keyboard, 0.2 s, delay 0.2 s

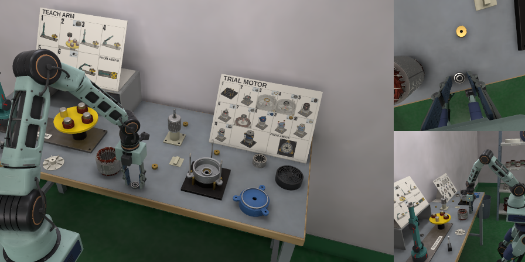R -202 1030 968, 1 100 0, 96 -1 -28, 46. Base. Camera 1057, 2 63 78, 100 -3 0

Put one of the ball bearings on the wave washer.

> x26
